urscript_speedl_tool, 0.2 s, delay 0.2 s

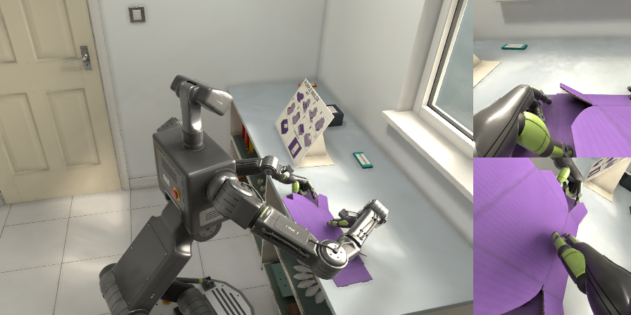R 400 1115 1080, -16 96 -22, -19 18 97, 30, tips 55 104 74, 28 144 95, 4 152 103, -18 145 98, -40 123 85. L 300 1130 1334, 32 84 -44, -82 1 -58, 57, tips 19 1 125, 16 -97 126, 6 -44 72, -10 -40 65, -22 -40 58. Base. Camera 1905, 1 56 83, 100 -1 0

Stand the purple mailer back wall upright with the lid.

speedl(in_tool([-0.011, -0.007, -0.097, -0.58, -0.15, -0.01]), a=5) # right
rq_move(202) # right
set_thumb([0.000, 0.000, 0.000]) # right
set_index([0.000, 0.000, 0.000]) # right
set_middle([-0.008, 0.015, -0.014]) # right
set_ring([0.000, 0.000, 0.000]) # right
set_little([0.000, 0.000, 0.000]) # right
speedl(in_tool([0.000, 0.000, 0.000, 0.00, 0.00, 0.00]), a=5) # left
rq_move(96) # left
set_thumb([0.000, 0.000, 0.000]) # left
set_index([0.000, 0.000, 0.000]) # left
set_middle([0.000, 0.000, 0.000]) # left
set_ring([0.000, 0.000, 0.000]) # left
set_little([0.000, 0.000, 0.000]) # left
set_base([0.000, 0.000, 0.00])
